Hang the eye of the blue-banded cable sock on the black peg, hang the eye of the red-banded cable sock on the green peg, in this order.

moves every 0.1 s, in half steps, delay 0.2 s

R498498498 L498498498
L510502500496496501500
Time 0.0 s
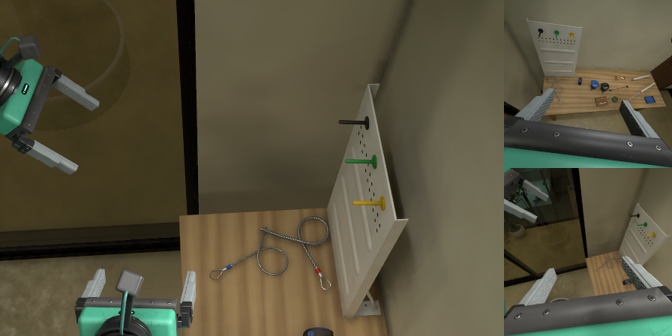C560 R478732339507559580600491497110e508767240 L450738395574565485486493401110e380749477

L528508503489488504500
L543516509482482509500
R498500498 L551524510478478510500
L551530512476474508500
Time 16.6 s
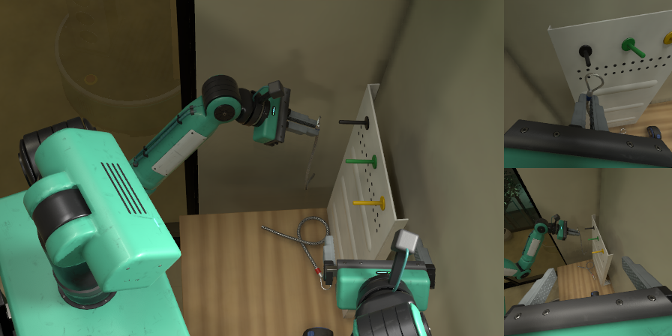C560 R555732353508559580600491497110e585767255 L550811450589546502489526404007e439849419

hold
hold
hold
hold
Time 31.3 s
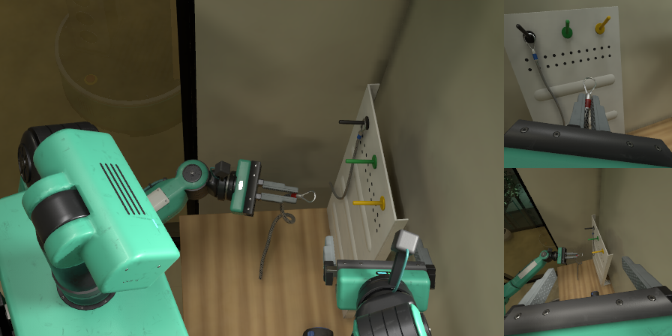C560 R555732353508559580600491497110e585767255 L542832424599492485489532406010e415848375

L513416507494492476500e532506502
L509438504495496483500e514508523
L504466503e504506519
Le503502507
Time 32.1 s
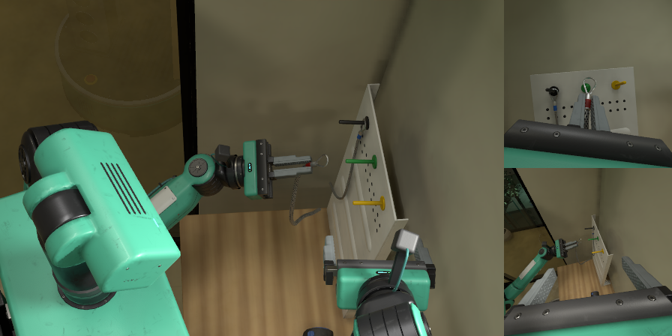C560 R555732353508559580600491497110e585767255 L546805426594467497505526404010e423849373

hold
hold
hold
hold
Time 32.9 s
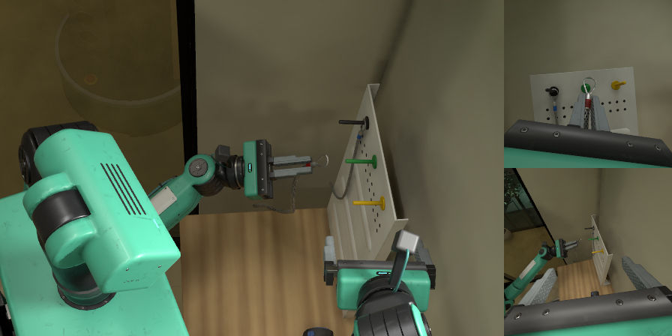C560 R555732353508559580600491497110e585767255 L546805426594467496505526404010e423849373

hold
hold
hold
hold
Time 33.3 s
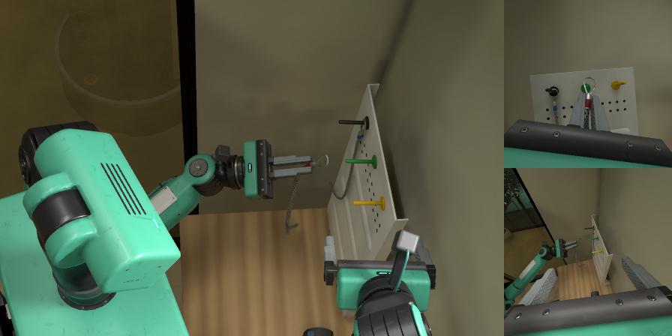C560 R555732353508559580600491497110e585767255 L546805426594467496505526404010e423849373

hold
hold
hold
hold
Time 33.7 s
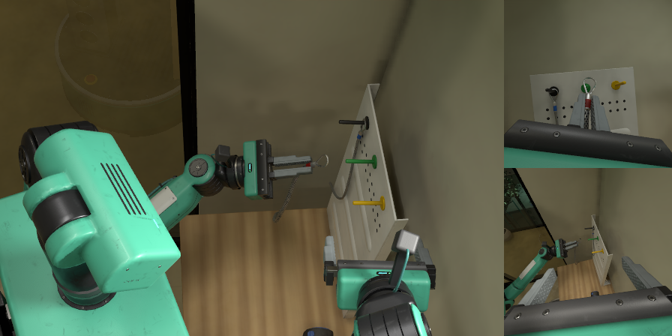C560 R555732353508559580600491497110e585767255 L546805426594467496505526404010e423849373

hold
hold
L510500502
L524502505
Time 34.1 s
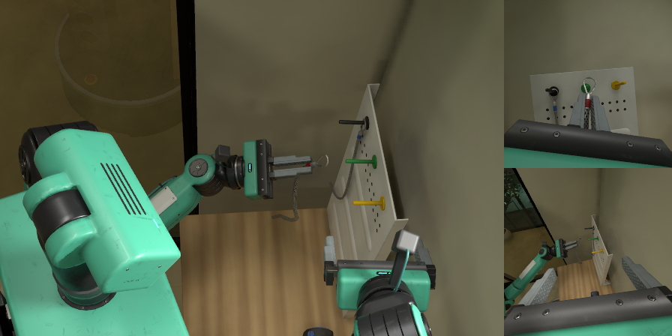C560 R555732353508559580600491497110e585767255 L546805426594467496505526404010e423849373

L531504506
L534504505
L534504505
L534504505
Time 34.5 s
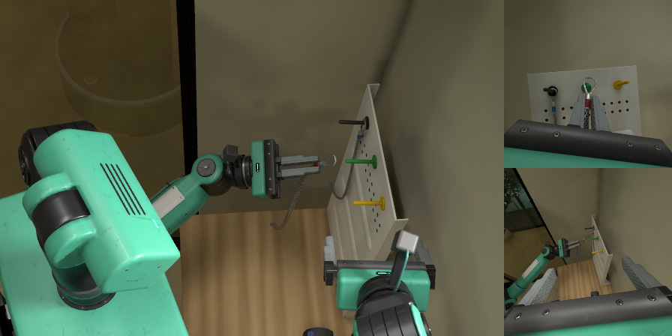C560 R555732353508559580600491497110e585767255 L551806427594467496505526404010e427850374

L534504503
L532504502
L528504503
L524506503
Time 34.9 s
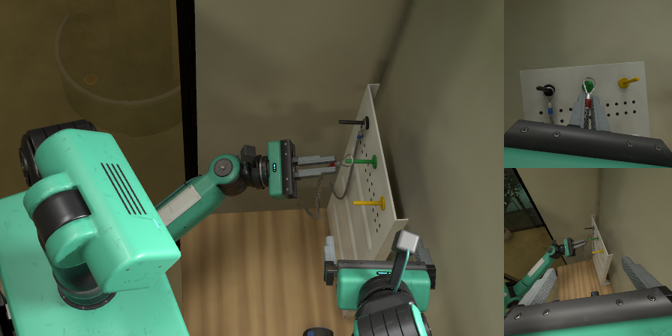C560 R555732353508559580600491497110e585767255 L559807428594467496505526404010e434851377

L518506503
L510508502
hold
hold
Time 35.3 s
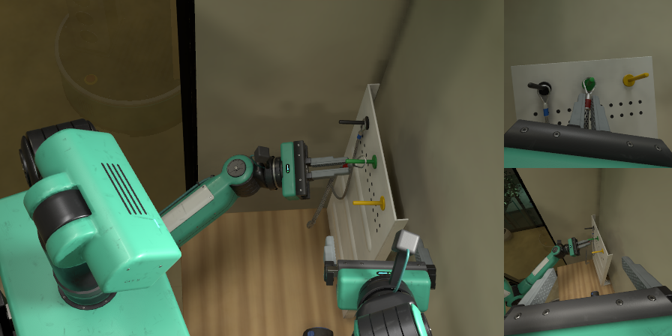C560 R555732353508559580600491497110e585767255 L565809428594467496505526404010e439851378

hold
hold
hold
hold
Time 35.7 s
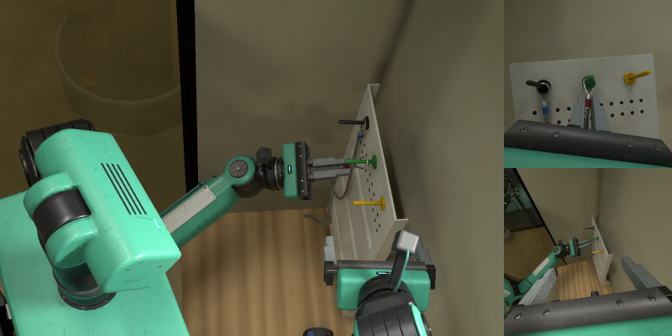C560 R555732353508559580600491497110e585767255 L566809428594467496505526404010e440851378

hold
hold
hold
hold
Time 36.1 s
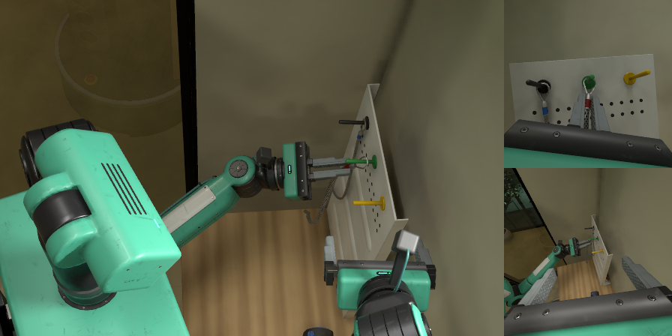C560 R555732353508559580600491497110e585767255 L566809428594467496505526404010e440851378

hold
hold
hold
hold
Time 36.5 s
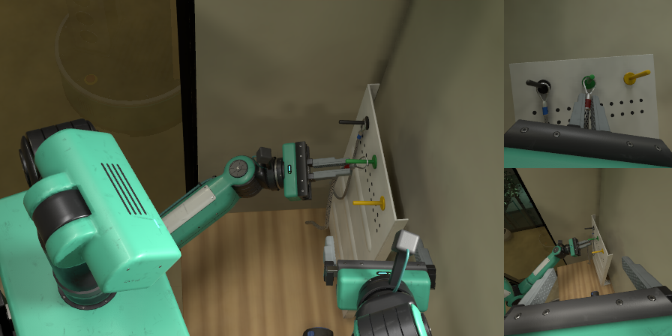C560 R555732353508559580600491497110e585767255 L566809428594467496505526404010e440851378

hold
hold
hold
hold
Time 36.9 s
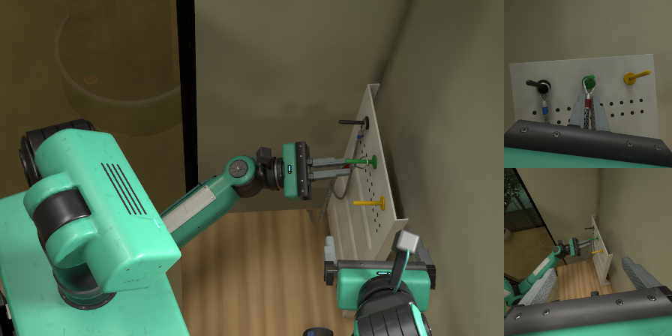C560 R555732353507559580600491497110e585767255 L566809428594467496505526404010e440851378

hold
hold
hold
hold
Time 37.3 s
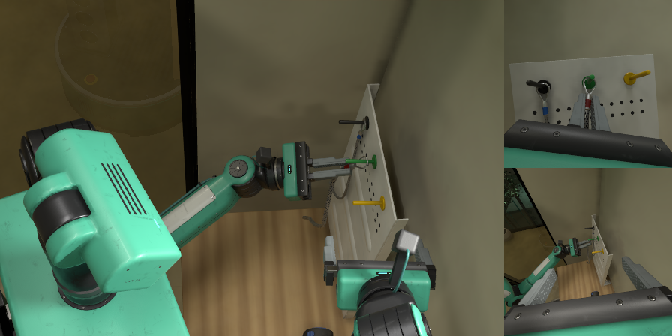C560 R555732353507559580600491497110e585767255 L566809428594467496505526404010e440851378

hold
hold
hold
hold
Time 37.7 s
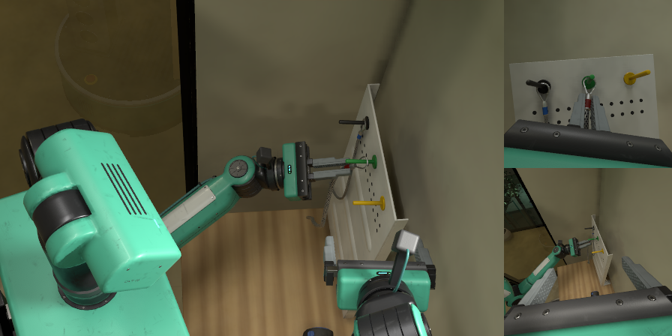C560 R555732353508559580600491497110e585767255 L566809428594467496505526404010e440851378

hold
hold
hold
hold
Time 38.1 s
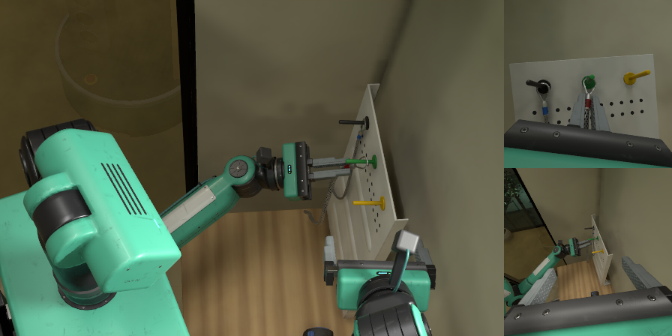C560 R555732353508559580600491497110e585767255 L566809428594467496505526404010e440851378

hold
hold
hold
hold
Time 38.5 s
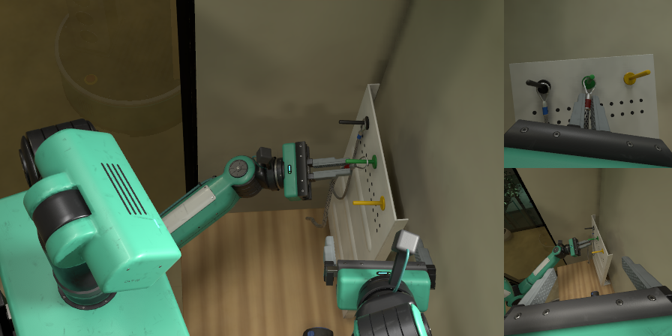C560 R555732353508559580600491497110e585767255 L566809428594467496505526404010e440851378

hold
hold
L498498502500500500530
hold
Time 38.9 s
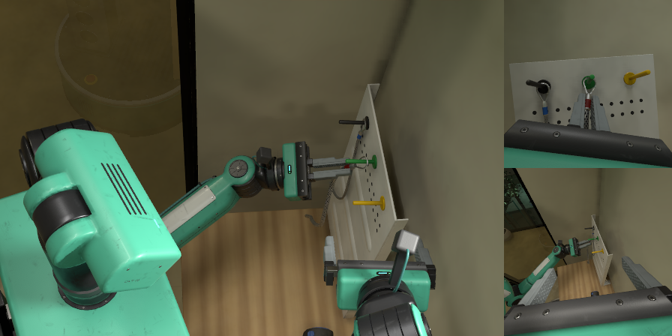C560 R555732353507559580600491497110e585767255 L566809428594467496505526404010e440851378

hold
hold
L490500500500500502500
L470506498500500512500
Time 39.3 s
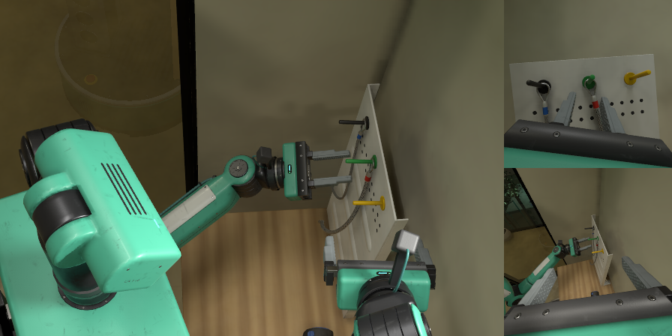C560 R555732353508559580600491497110e585767255 L566809428594467496505526404040e440851379

L448512496502500523500
L430516494502500531500e435496497
L422520493501500535500
L424522493502500533500
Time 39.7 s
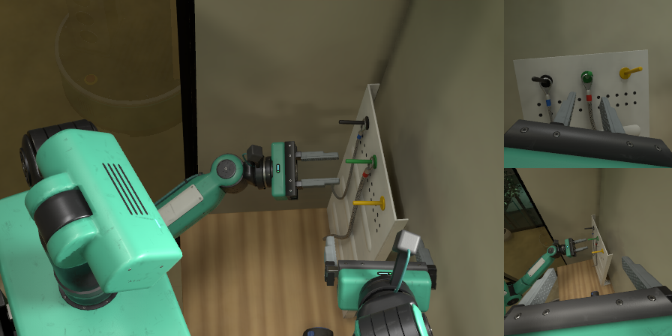C560 R555732353507559580600491497110e585767255 L558811428598479496502527404040e432851380

L432522495500500531500
L444518495499500526500
L460512496500500518500
L480504498
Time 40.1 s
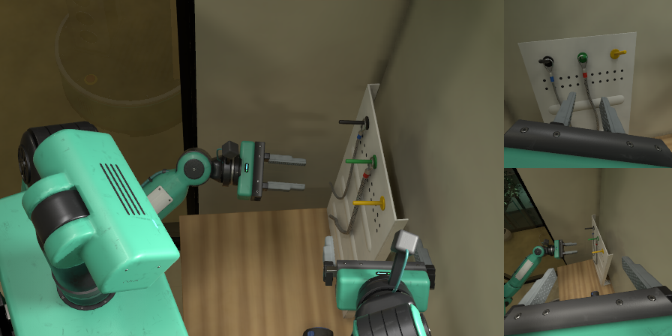C560 R555732353508559580600491497110e585767255 L542816426600504497496527404040e419849376

L492500500
hold
hold
hold
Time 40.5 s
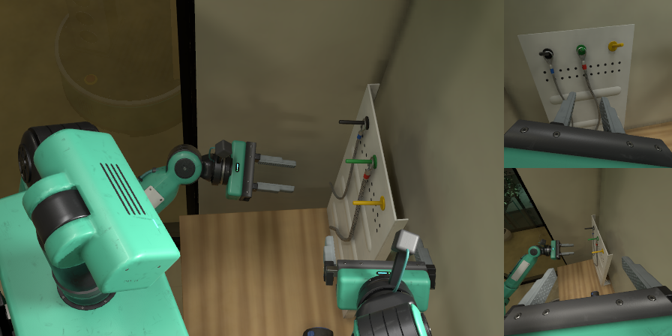C560 R555732353507559580600491497110e585767255 L539818426599510497494527404040e415848375

hold
hold
hold
hold
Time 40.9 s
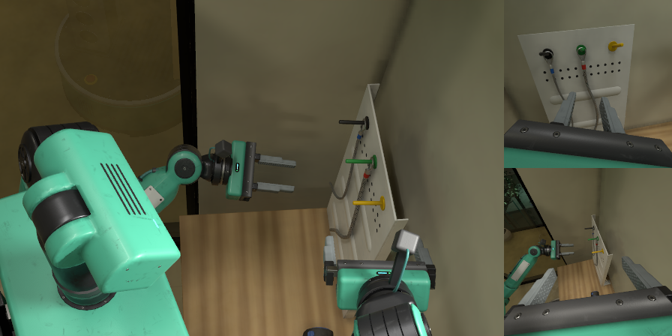C560 R555732353507559580600491497110e585767255 L539818426599510497494527404040e415848375

hold
hold
hold
hold
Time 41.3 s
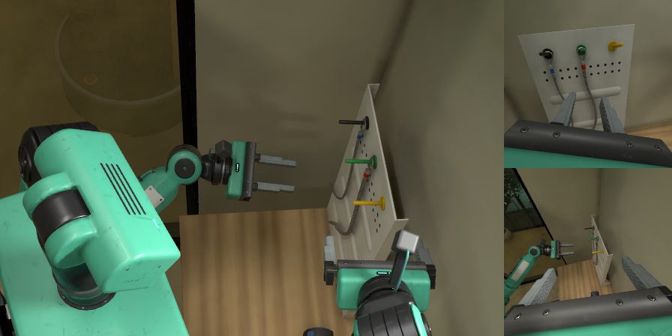C560 R555732353507559580600491497110e585767255 L539818426599510497494527404040e415848375

hold
hold
hold
hold
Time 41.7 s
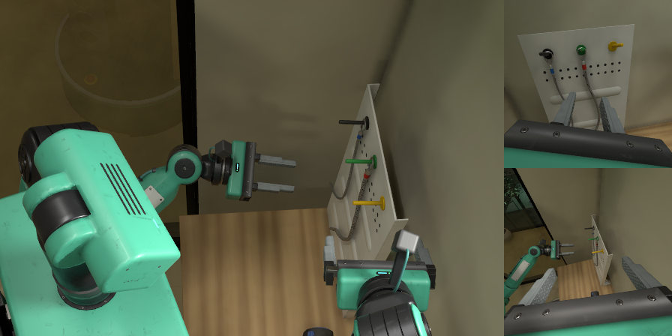C560 R555732353508559580600491497110e585767255 L539818426599510497494527404040e415848375

hold
hold
hold
hold
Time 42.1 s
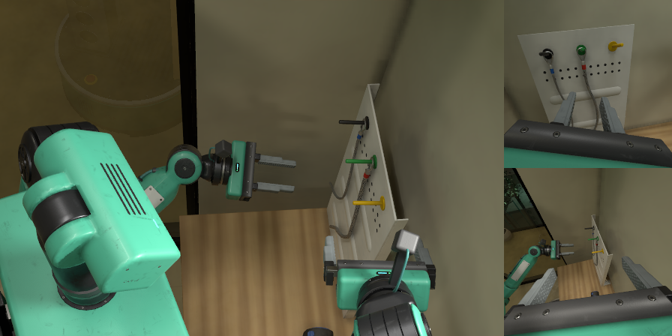C560 R555732353508559580600491497110e585767255 L539818426599510497494527404040e415848375

done
